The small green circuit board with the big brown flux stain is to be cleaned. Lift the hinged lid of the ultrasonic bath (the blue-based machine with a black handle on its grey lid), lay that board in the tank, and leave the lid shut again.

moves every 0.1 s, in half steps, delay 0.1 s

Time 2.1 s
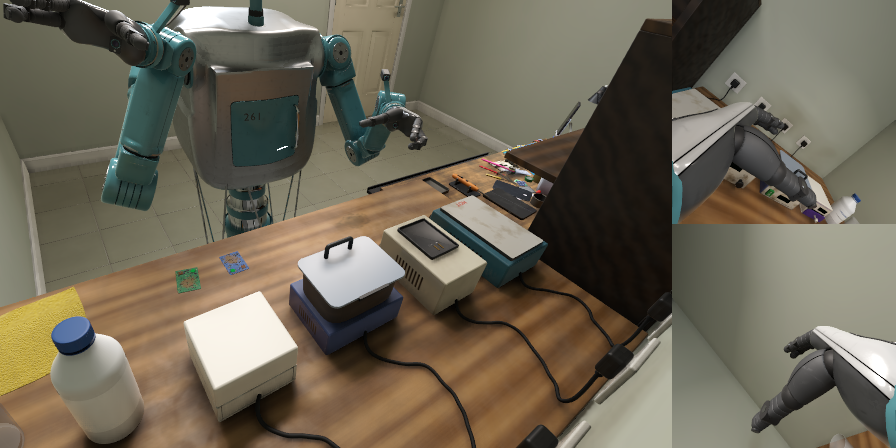C537 R431527370538485409410471467096t515488623i521606624m504606625e410610411 L539574430440499420420504560096t515512623i521394624m504394625e541633529

hold
R502506499e527516509 L500506500
R501520498e574546522 L501520498e494522493
R503538495e606566532 L503538497e491542488
R505552495e609572537 L503552497e489554490
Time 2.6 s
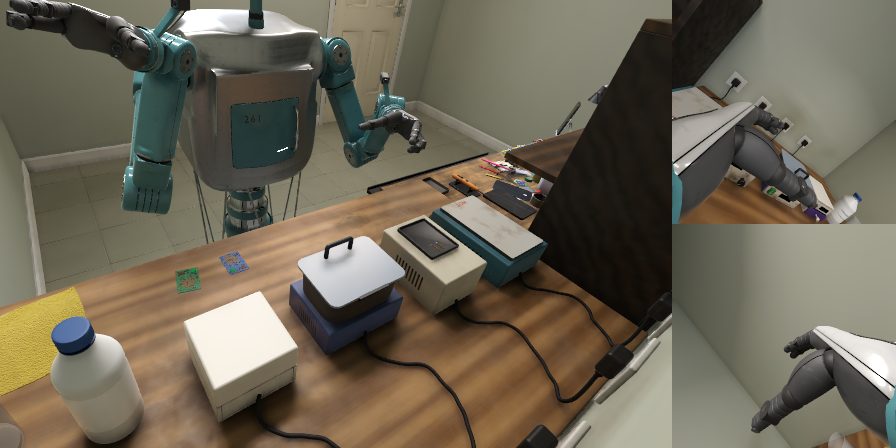C537 R431530370539485409410471466096t515488623i521606624m504606625e417614414 L539578430440499420420504560096t515512623i521394624m504394625e540635529

R506564490502500501500e575570532 L499558498e489556497
R509564487503500503500e533562514 L498550501501500502500e493552496
R512562482503502503500e508556500 L498542501e497548490
R513562480505502503500e503554495 L500540500500500500500e497548490
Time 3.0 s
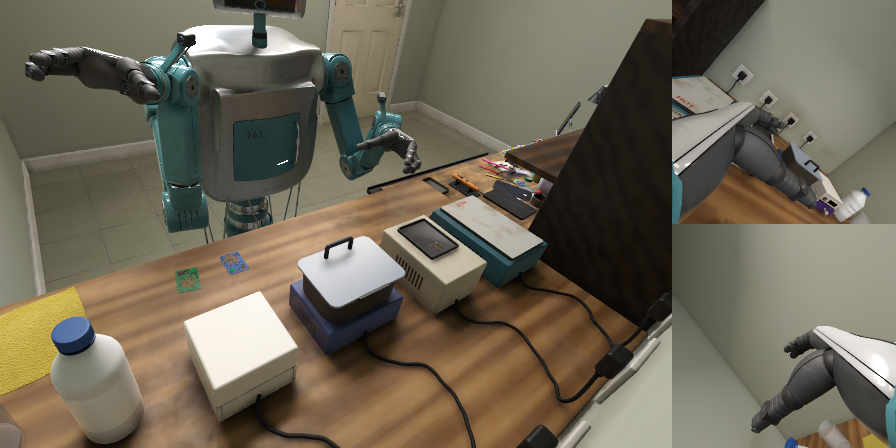C537 R433544368539488409411470466096t515488623i521606624m504606625e432629420 L539589430440499420420503560096t515512623i521394624m504394625e538647528

R512554482505500503500e506546490 L501534502499500498500e500546485
R508534490e509530481 L499518504e505538480
L499504502e504520484
R500500500
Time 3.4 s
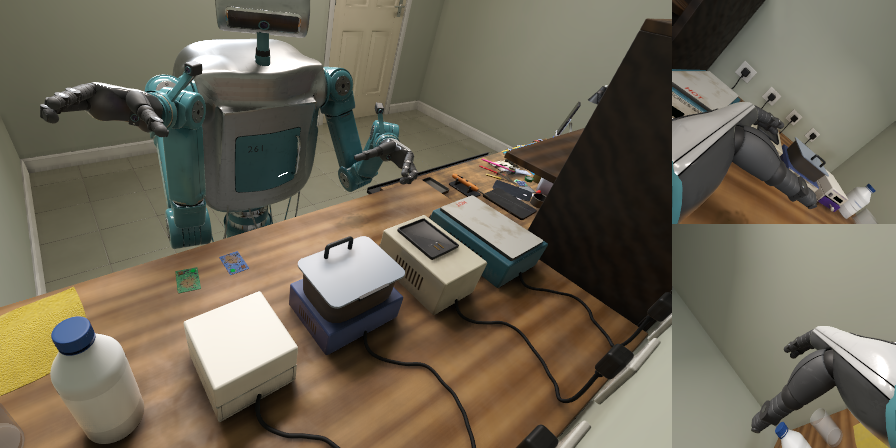C537 R435553365539491408411470465096t515488623i521606624m504606625e434639417 L539595430440499420420504560096t515512623i521394624m504394625e538656525

hold
hold
hold
R522506498503494510500t500505501i500495501m500495500e480502493
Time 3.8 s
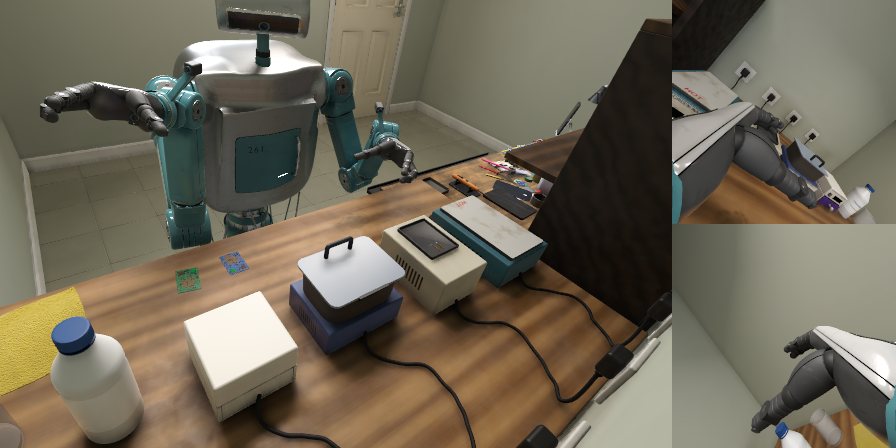C537 R435553365539491408411470465096t515488623i521606624m504606625e434639417 L539594430440499420420504560096t515512623i521394624m504394625e538657524

R543510497505486519500t500510501i500490501m500489500e461500486
R557516495507482527500t500511501i500488501m500488500e465500486
R565518495506480530500t500513500i500488500m500488500e481498491
R567518497506480531500t500512500i500489500m500488500e490496492
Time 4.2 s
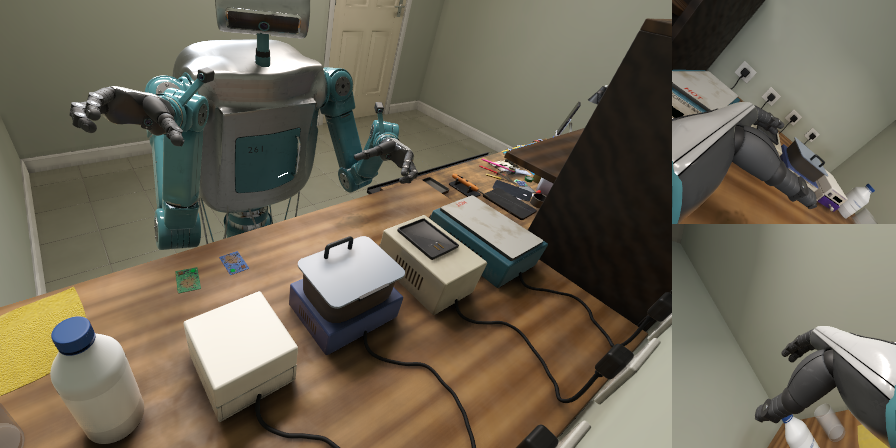C537 R445556364548500412420459456080t515499624i521594626m504595625e428639414 L539594430440499420420504560096t515512623i521394624m504394625e538657524

R567518497508478531500t500512500i500489500m500488500e493492489
R566516499508478531500t500513500i500489500m500488500e495488489
R566518501508478531500t500511500i500489500m500488500e496486486
R566518501506478531500t500510500i500488500m500488500
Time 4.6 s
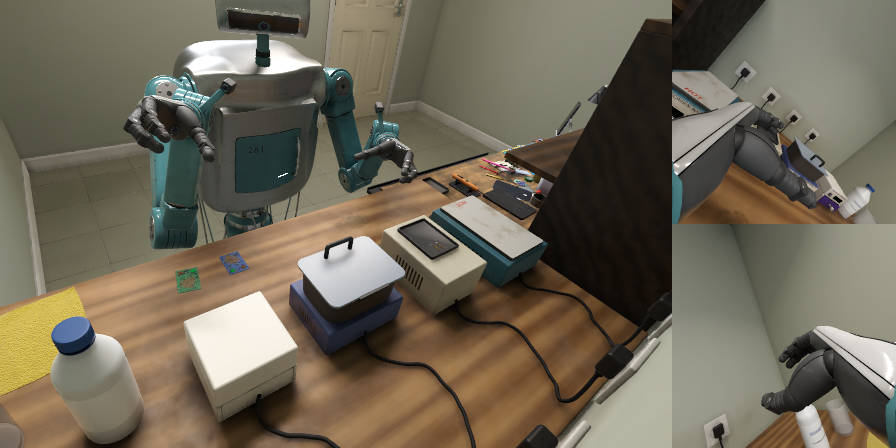C537 R460560364559517421439445443050t515514625i521579626m504580625e427637412 L539594430440499420420504560096t515512623i521394624m504394625e538657524

R565518502506478531500t500509500i500487500m500488500
R561518504508478531500t500509500i500494500m500495500
R562518508508478531500t500508500i500494500m500495500
R560518509506478531500t500504500m500496500
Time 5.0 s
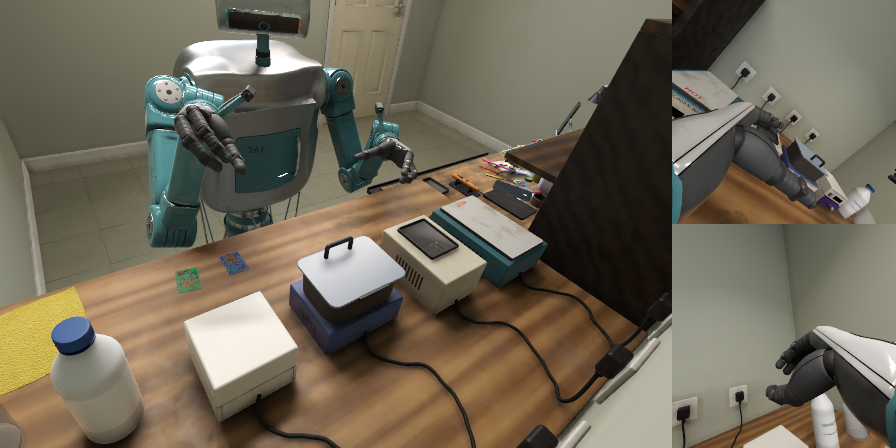C537 R473565365564536432463437432026t515525625i521567626m504568625e427633409 L539594430440499420420504560096t515512623i521394624m504394625e538657524

R562518508506478531500t500500499m500499500
R559520511508480531500t500505498i500495498m500497499
R559520513508480531500t500502500i500500499m500499500
R559520513506478531500i500501500e515470486
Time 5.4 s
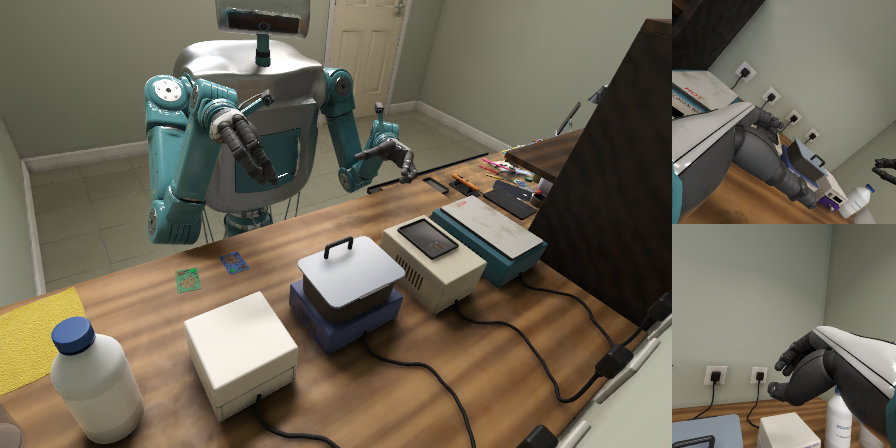C537 R486570368563554444489435425018t515530623i521561625m504564625e431628407 L539594430440499420420504560096t515512623i521394624m504394625e538657524

R559520513506478531500e517468487
R557520512508478531500e522470490
R557522512508478531500e525470491
R552526507508478529500
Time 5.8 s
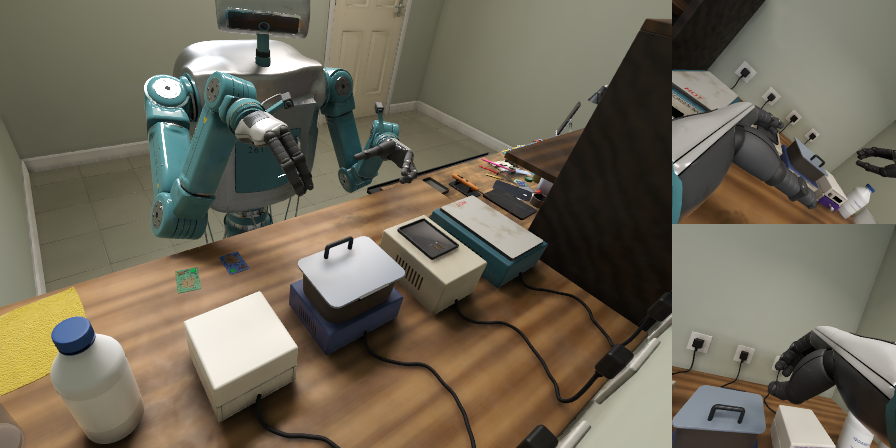C537 R499575371557571457516440422019t515530624i521564625m504564625e435622404 L539594430440499420420504560096t515512623i521394624m504394625e538657524

R546532502508480529500
R540536496506480531500
R533538491506480530500
R524534489506482523500
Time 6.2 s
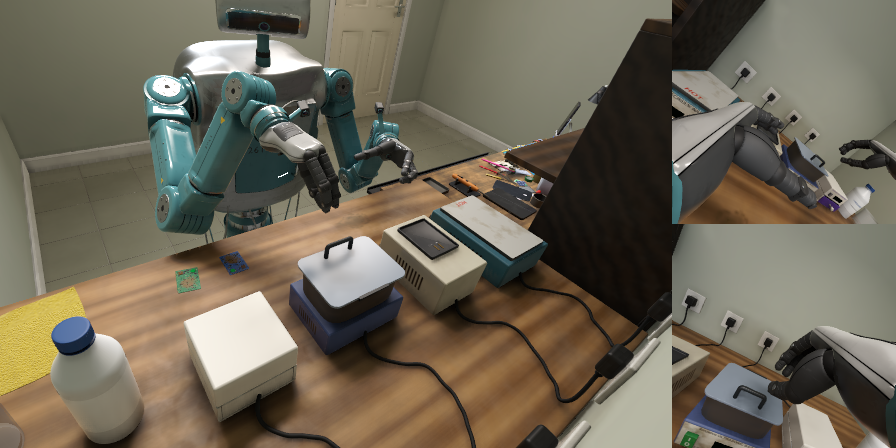C537 R508582371544584469540451423019t515530624i521564625m504564625e439617403 L539594430440499420420504560096t515512623i521394624m504394625e538657524

R516528492505486519500
R507516496
hold
R499502498500500500500
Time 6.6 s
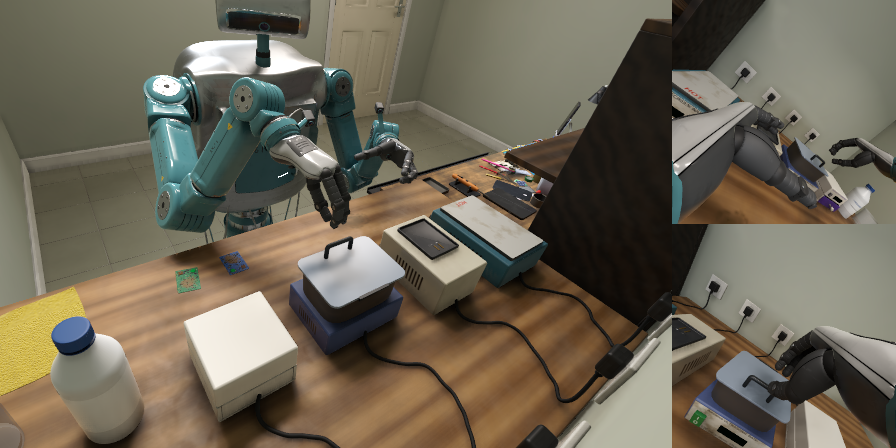C537 R510587370537590475552458425019t515530624i521564625m504564625e439615402 L539594430440499420420504560096t515512623i521394624m504394625e538657524

R499500498
R500502500
R507514496
R514528490
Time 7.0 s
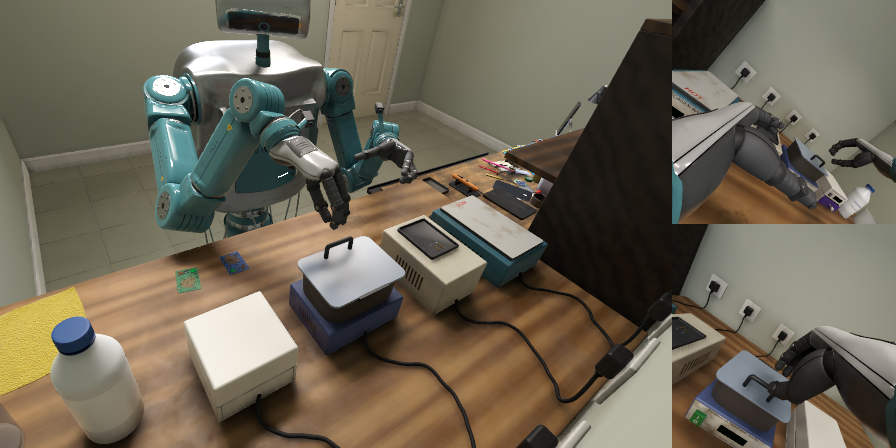C537 R511588370537590475552458425019t515530624i521564625m504564625e439615402 L539594430440499420420504560096t515512623i521394624m504394625e538657524

R519536487
R520540489
R516536492
R511528493t500502500i500498500m500497500
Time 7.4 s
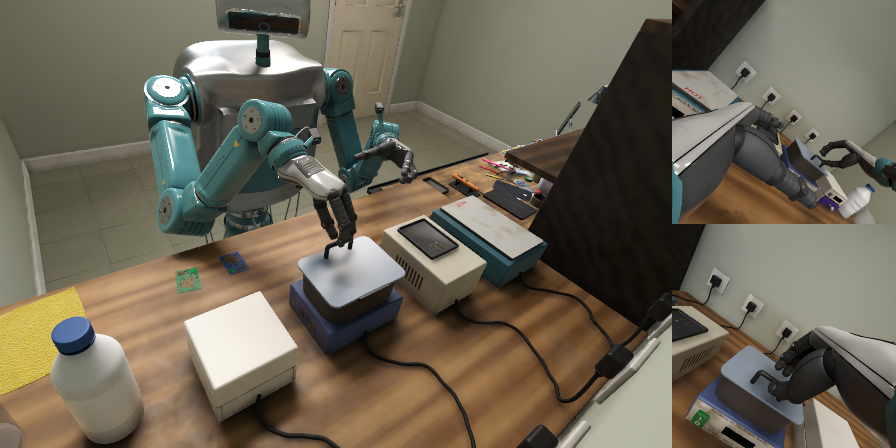C537 R514596368536590475552458425019t515530624i521564625m504564625e439619404 L539595430440499420420504560096t515512623i521394624m504394625e539657524

R507520494t500505500i500495500m500495500
R504516499m500495500
Rt500505500i500495500m500494500
R500502500t500504500i500495500m500494500
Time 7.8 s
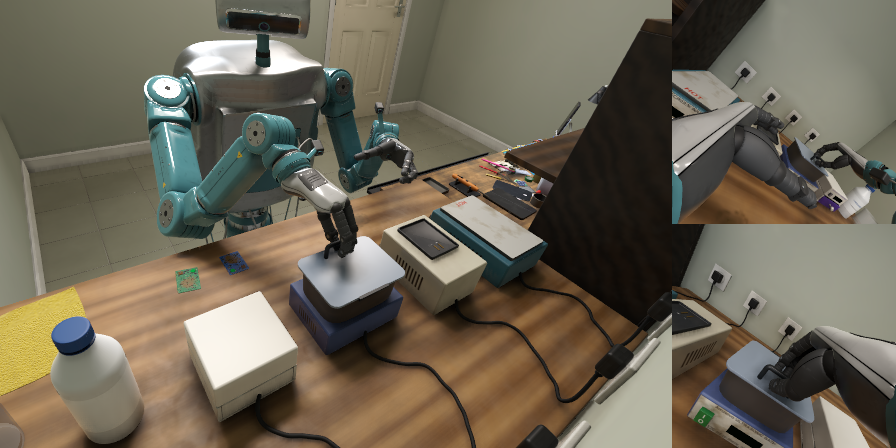C537 R516600367537590475551458425009t515535624i521559625m504559626e438622405 L539594430440499420420504560096t515512623i521394624m504394625e539657524

Rt500504500i500495500m500494500
Rt500504500i500495500m500494500
Rt500504500i500495500
R500496500t500501500i500498500m500499500
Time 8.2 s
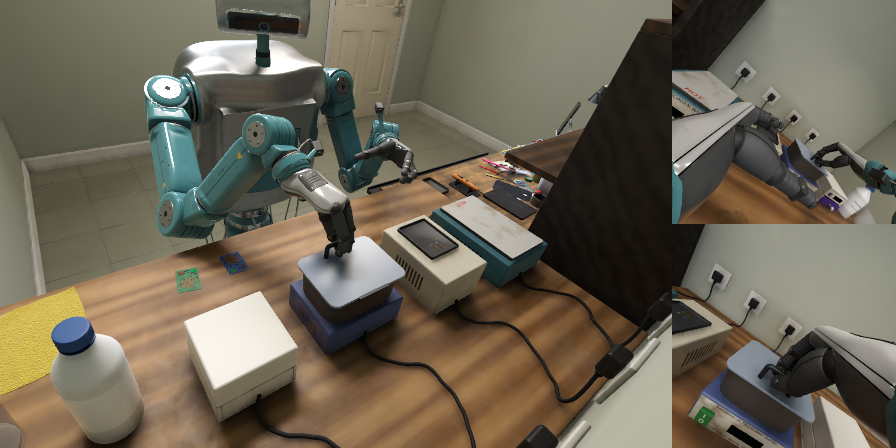C537 R516600367537590475552458425000t515539625i521553626m504552626e438622405 L539594430440499420420504560096t515512623i521394624m504394625e539657524

R503486495504498501500t500504499i500498499m500499499
R508474490511498503500t501508496i499496497m500498498
R509468487515498502500t501511496i499495497e512452482
R509468487515498500500t501509497e503446479
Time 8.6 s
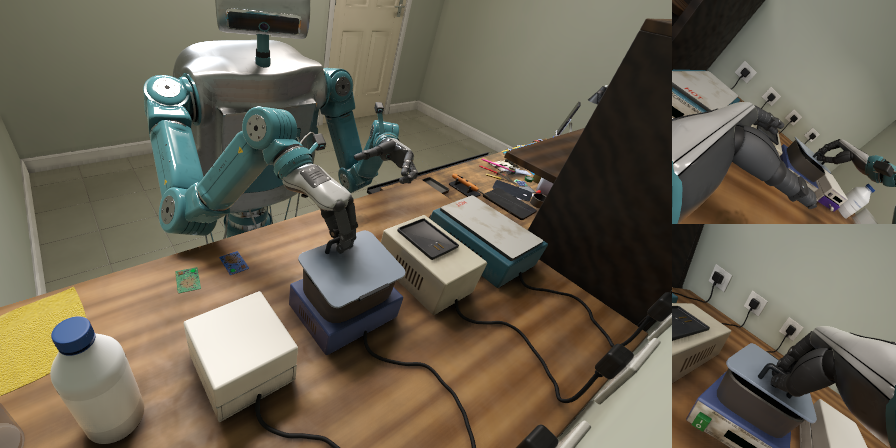C537 R517596366536591480553463424000t515541624i521551625m504550624e440618404 L539594430440499420420504560096t515512623i521394624m504394625e538657524

R510470483515496500500i500495498m500498499e506452484
R511470480516496498500e514456490
R513472480518496497500t501508497e510456491
R513474478517496495500t501507498i500495499m500499500e503452489
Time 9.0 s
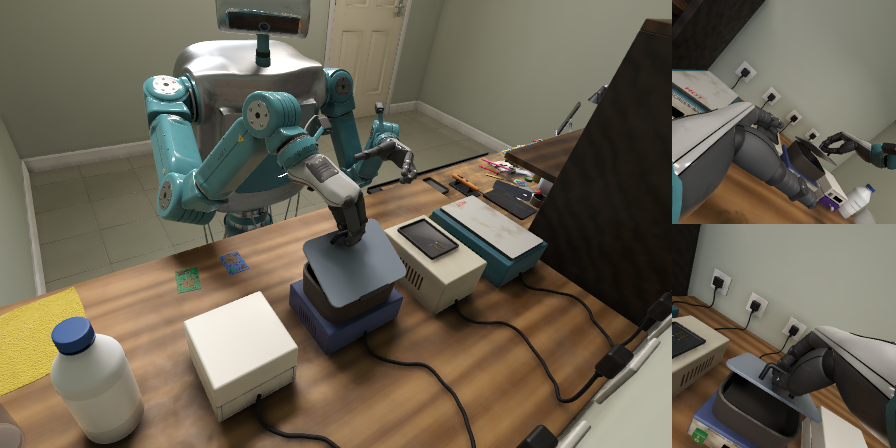C537 R519590362536593492555472421000t515542623i521552624m504549624e442608401 L539595430440499420420504560096t515512623i521394624m504394625e538657524

R515476477517496495500t501508497i499494498e506454492
R516478475519498495500
R518480473519498493500m500498499
R518482473519498493500
